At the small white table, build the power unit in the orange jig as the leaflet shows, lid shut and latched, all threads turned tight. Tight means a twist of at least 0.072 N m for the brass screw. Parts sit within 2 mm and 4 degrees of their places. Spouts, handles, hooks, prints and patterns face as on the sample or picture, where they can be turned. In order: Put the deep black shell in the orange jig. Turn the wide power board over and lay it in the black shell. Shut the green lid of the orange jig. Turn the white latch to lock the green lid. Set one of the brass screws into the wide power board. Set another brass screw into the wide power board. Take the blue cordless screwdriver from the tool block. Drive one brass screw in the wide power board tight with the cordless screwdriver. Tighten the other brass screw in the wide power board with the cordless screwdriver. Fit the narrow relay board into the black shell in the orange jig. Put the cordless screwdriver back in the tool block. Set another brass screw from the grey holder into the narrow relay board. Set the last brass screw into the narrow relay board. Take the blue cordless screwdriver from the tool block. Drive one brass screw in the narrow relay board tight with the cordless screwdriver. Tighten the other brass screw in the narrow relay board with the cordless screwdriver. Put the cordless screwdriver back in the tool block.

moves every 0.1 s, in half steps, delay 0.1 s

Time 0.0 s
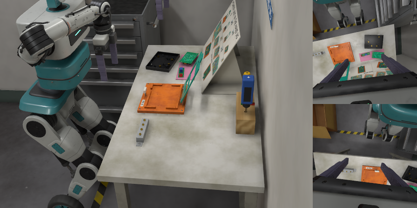C535 R437704602501600500522500597128e394636540 L494676677500600500522500598128e445622732

hold
B505500501
B518500505
B533500509
B545501512
B548501513
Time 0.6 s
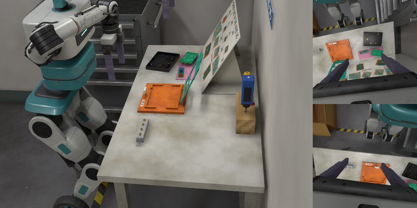C535 R451704601501600500520500598128e409636538 L506676677500600500520500598128e455622731

B542500512
B529500509
B513500504
hold
hold
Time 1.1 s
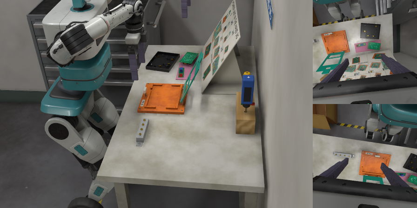C535 R467704600500600500517500598128e426636536 L520677678500600500517500599128e467622731

hold
hold
hold
hold
L495514510500502498460
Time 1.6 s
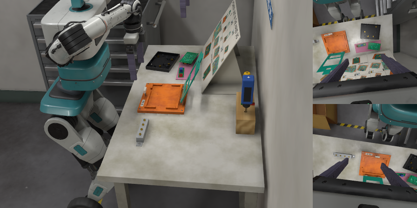C535 R465704600501600500517500598128e425636536 L519676678500600500517500599128e466622731

L489530523500504496460
L482550537498506496460
L475568552498506494460e490534587
L470584564497508492460
L464592569497510490460
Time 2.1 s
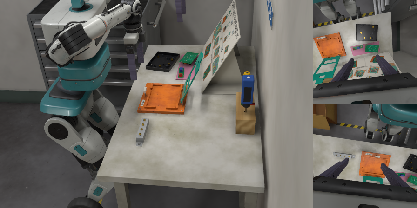C535 R466704600501600500517500598128e425636536 L513692690506600498523500597065e463629750

L463596571497510490465e473570602
L463596571497510492500e470584598
L465596570497512492500e464594593
L465594570497512492500e453598583
L464590569497510492500e443604574
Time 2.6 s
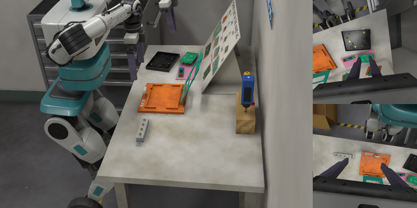C535 R466704600501600500517499598128e425636536 L503719710515599494533501594030e452652777

L468584562497508492500
L479570543500506494500
L488558525
L495542510
L496530504500500500500
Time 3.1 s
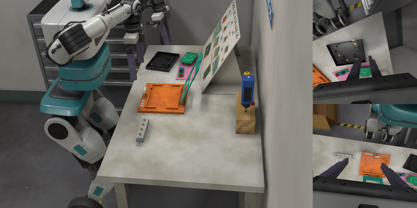C535 R466704600501600500517500598128e425636536 L498737720519598492537500593030e441668786

L498514500
L500504500
hold
hold
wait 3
L500512500
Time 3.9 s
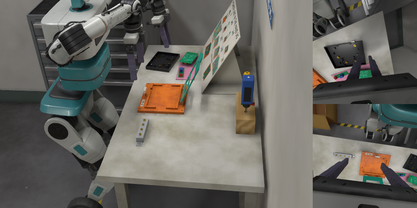C535 R466704600501600500517500598128e425636536 L498739720519598492537500593030e441669786

L500526500
L498534498
L498534500e504518500
L500532500e502516500
L498530500
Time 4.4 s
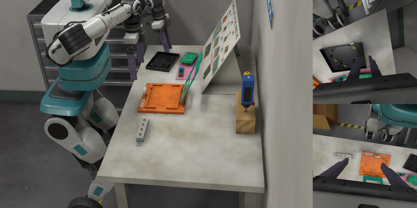C535 R466704600501600500517500598128e425636536 L497747720519598492537500593030e442671786

L500524500
L500520500
L500510500
hold
L500500500
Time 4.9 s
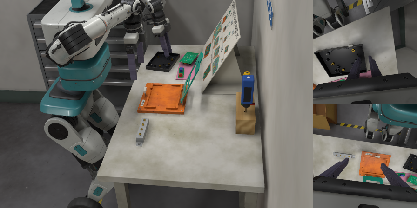C535 R466704600501600500517500598128e425636536 L497752720519598492537500593030e442672786

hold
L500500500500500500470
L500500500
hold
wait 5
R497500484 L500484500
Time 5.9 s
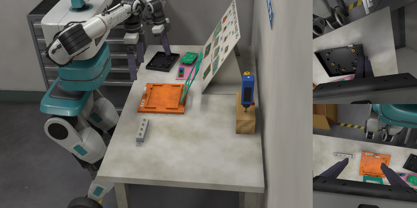C535 R466704600501600500517500598128e425636536 L497752720519598492537500593002e442672786

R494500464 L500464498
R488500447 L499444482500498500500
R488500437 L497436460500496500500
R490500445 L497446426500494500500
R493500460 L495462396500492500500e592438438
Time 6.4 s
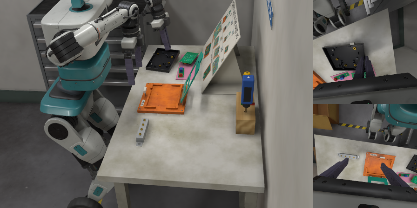C535 R463704588501600501517499598128e415642529 L497739714520598493535500594000e449666782

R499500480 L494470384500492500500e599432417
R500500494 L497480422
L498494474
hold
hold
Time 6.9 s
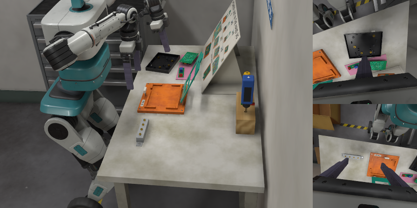C535 R463704584501600500517500598128e414644527 L496734694520598494531499595000e463657770

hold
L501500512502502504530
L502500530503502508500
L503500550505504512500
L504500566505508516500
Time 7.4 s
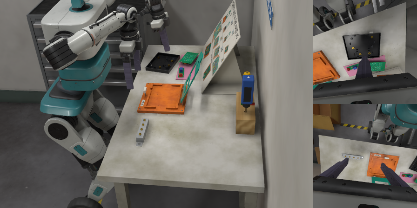C535 R463704584501600500517500598128e414644528 L497734697517598495532500595002e462658772

L505500576507508520500
L505502576507508520500
L503514552507506514500
L502526528505502508500
L501526512
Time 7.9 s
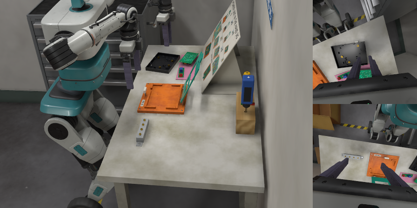C535 R463704584501600500517500598128e414644527 L497736716500600499539500592030e455663778

L500522504
L500512500
hold
hold
hold
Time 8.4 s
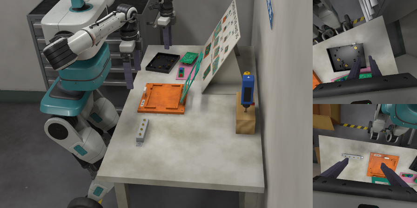C535 R463704584501600500517500598128e414644528 L497740717500600500539500592030e455664778

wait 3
L502512498e504494496
L502526498
L502532498
L500536498
L500532500
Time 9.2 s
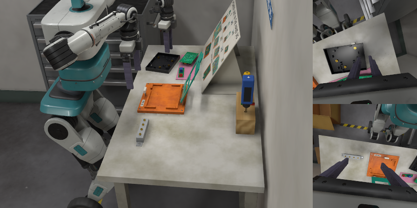C535 R463704584501600500517500598128e414644528 L498746716500600500539500592030e457665777

L500528500
L500524500
L500520500
L500512500
hold
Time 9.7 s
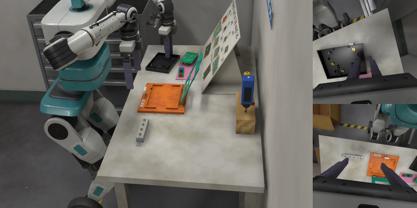C535 R463704584501600500517500598128e414644528 L498752716500600500539500592030e458667777

hold
L500498500500500500470
hold
hold
hold
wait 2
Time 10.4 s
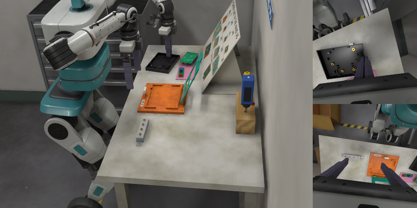C535 R463704584501600500517500598128e414644528 L498752716500600500539500592002e457667777

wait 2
L500484500
L500466498
L499448484
L498438466500498500500
L495444432500494500500e539458459
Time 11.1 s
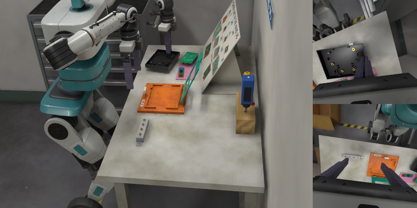C535 R463704584501600500517500598128e414644528 L498743714500600500538500592002e458663776

L493458400500492500500e562452434
L492466386500490500500e567456419
L492470384498490502500e562462412
L494474382498490500500e556466406
L494482380498490500500e550472401
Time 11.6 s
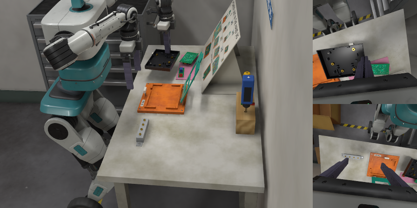C535 R463704584501600500517500598128e414643528 L496733686500600501530499595002e476651753

L494494380498492500500e543482397
L492504380496492500500e537492393
L492508380496490500500e529498392
L494510382498490500500e521504390
L495512394498492498500e513508401
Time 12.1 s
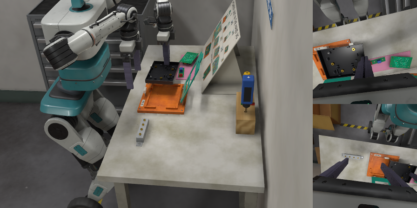C535 R463704584501600500517500598128e414644528 L495732656500600501522499598002e485648728

L496514412498494498500e507510419
L499520448
L501526480498498500500
L502518496
L502506500498500500500
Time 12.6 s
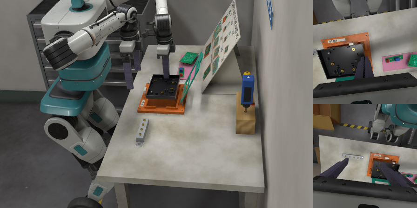C535 R463704584501600500517500598128e414643527 L494737637500600501517499599002e487652709

hold
hold
hold
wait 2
L498514504
L496528506
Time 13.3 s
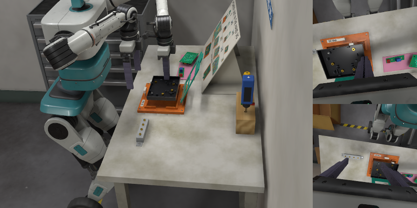C535 R463704584501600500517500598128e414643527 L494738637500600500517500599002e488653709

L494532506
L496530504498498500500
L498526502
L500520502
L500516500
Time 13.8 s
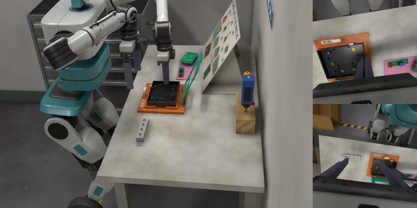C535 R463704584501600500517500598128e414643527 L493747638500600500516500599002e489656710

L500514500
L500508500
hold
hold
L500500500
hold
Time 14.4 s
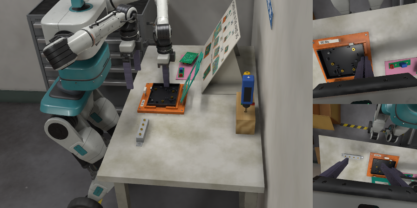C535 R463704584501600500517500598128e414643527 L493749638500600500516500599002e489657709

hold
hold
L500500500500500500514
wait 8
L500498500
L500492500
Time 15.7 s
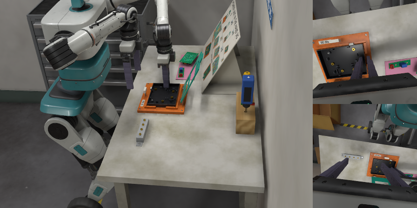C535 R463704584501600500517500598128e414643527 L493748638500600500516500599016e489657709

L500480500
L500476500
L500486500
hold
hold
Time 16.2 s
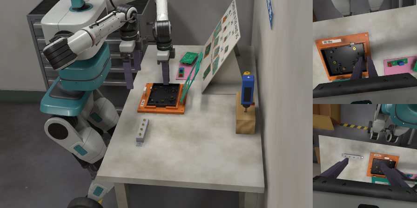C535 R463704584501600500517500598128e414643527 L493745638500600500516500599016e488655710

L500484502500500500540
L505468510500496500540
L518466535500478500540
L534472566500458500540
L548480591500444500534
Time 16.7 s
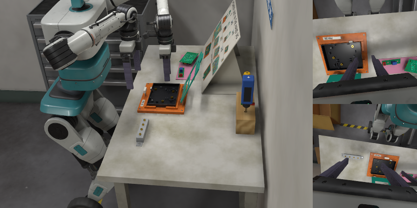C535 R463704584501600500517500598128e414643527 L496739643500600500504500600063e488653714

L555484603500438500500e484484587
L557486608502434502500e477484584
L557484608502432502500
L557484608502434500500
L555484607502434500500
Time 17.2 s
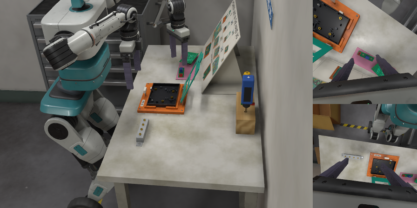C535 R463704584501600500517500598128e414644527 L512733676500600500441500580086e481649742

L553486603502436500500
L550490595500444500500e475500548
L539504570500458498500
L523518543502474498500
L509526521502488500500
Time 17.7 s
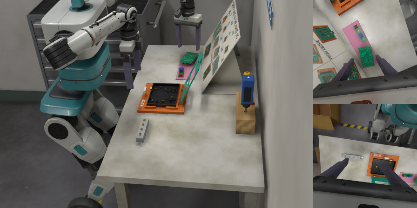C535 R463704584501600500517500598128e414643527 L523733698500600499411500545086e475651754

L502524506
L500514500
L500504498
hold
hold
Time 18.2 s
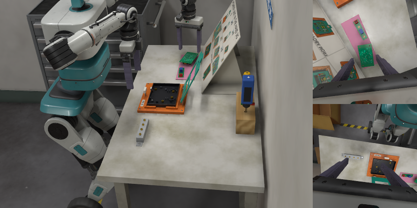C535 R463704584501600500517500598128e414643527 L524737698500600500410500544086e476652754

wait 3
L498512502500498500500
L498524506
L497534508
L496536506500498500500
L498532504
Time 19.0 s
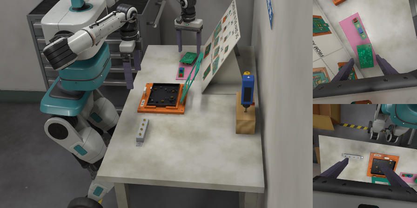C535 R463704584501600500517500598128e414643527 L523742699500600500410500543086e476655755

L498528502
L500524500
L500520500
hold
L500502500
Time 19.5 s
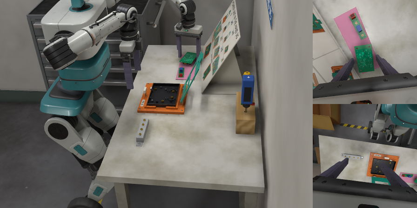C535 R463704584501600500517500598128e414643527 L523749700500600500409500542086e477658755

hold
hold
L500500500500500500473
hold
hold
hold
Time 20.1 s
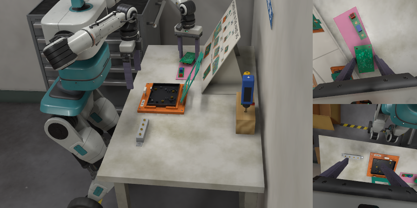C535 R463704584501600500517500598128e414643527 L523749700500600500409500542064e477658755

hold
hold
L500500500500500500495
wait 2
R507498489492490497460 L502482500
R517496479484480493460 L500462498500498500500
R522494472479474489460 L493442490494490506500e492476501
R526492468475470488500 L487430479489478513500e490476503
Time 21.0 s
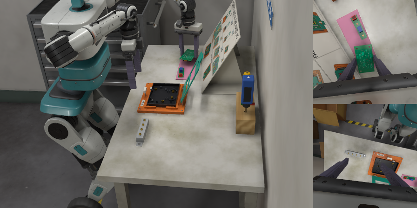C535 R466704580506599490505509599128e415642529 L522741699498600498408499539063e476655755

R532488462471464488500 L479432461479460521500e492486505
R537486457465460488460 L470444448472446528500
R541486455459456489460 L468450442468442530500
R543484451455452491472 L468452442468442530500
R547480447449452493500e513496507 L470452442468440532500
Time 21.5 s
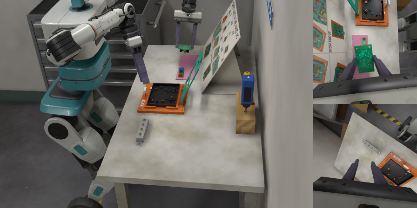C535 R477700568526589463470543585041e417638531 L515725685483593468402480495063e473654759

R548478445445452494500 L470450440466440532500
R551476447444450498500 L470448442466442532500e470508538
R551472447440450500500 L468448442468444536500
R551472447436454502500 L468448440471448544500
R553470446434456504500 L468448440473454552500
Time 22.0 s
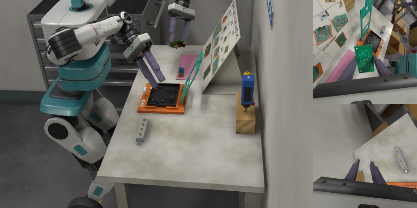C535 R489694555549564440444575535041e418638532 L507713670482574435426447460063e467656766

R555468448432458506500 L468448440474464558500
R553466450430460509500e491510491 L468448442474472562500
R553466454431462513500e489510493 L468450444474474564500
R553464456431466515500e486504493 L470448442472474566500
R551460461431470517500e482498495 L470446444472476566500
